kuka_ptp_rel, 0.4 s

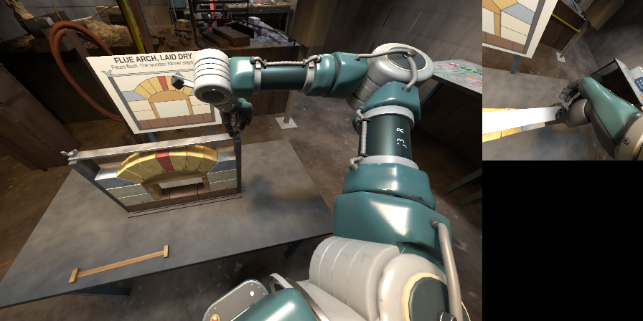R joints 115 52 -102 118 73 -105 110, 501 -216 363, 0 0 -100, 64 -77 0, 31, tips 11 31 125, 21 77 125, 4 77 125, -12 63 122, -28 79 109. Torso joints 682. Base. Camera 122 -42 682, 58 -32 -75, -48 -88 0

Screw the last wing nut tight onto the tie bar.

PTP_REL {A1 4.14, A2 1.25, A3 1.02, A4 0.87, A5 3.06, A6 -0.99, A7 -3.65}
GRIP(68.3)
SET_thumb({thumb_x 2.4, thumb_y -15.9, thumb_z -0.6})
SET_index({index_x 0.0, index_y 10.7, index_z 0.2})
SET_middle({middle_x -0.1, middle_y 10.1, middle_z 0.1})
SET_ring({ring_x -0.3, ring_y 14.9, ring_z -0.1})
SET_little({little_x -0.2, little_y 10.0, little_z -0.8})
